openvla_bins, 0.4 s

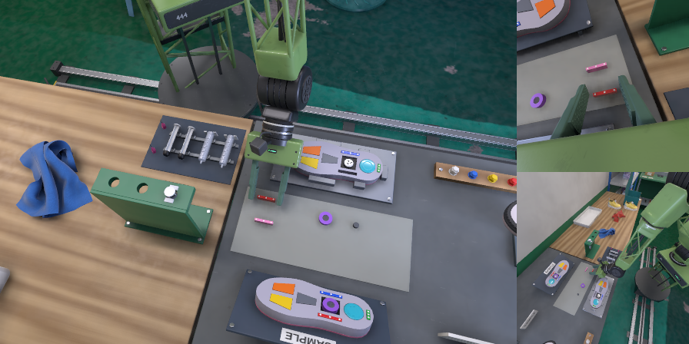R 15 60 750, -15 95 26, -97 -20 15, 51. Base. Camera 723, -5 -43 -90

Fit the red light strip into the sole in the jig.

128 129 129 128 128 128 81 128 128 128
